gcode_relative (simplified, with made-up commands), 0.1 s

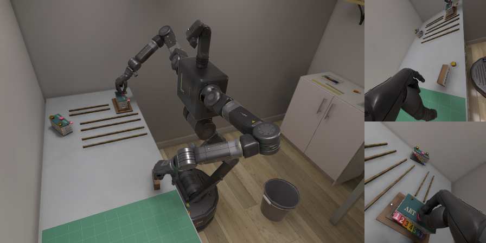R 342 -478 929, -1 1 -100, 100 -1 -1, 0, tips 15 42 124, 24 50 126, 7 49 125, -10 40 63, -21 39 57. L 327 377 967, 0 0 -100, -64 77 0, 52, tips 15 -1 124, 15 -93 125, 6 -44 74, -9 -40 66, -21 -39 60. Base. Camera 567 1019 1811, -34 -72 -61, -92 39 6

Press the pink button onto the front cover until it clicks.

T1 G91 G1 X-0.1 Y0.3 Z-0.4
T1 M100 (thumb) 0.0 -3.0 2.0
T1 M100 (index) 0.8 1.6 0.9
T2 G91 G1 X0.0 Y0.0 Z0.0 A0.0 B0.0 C0.0 S52.5
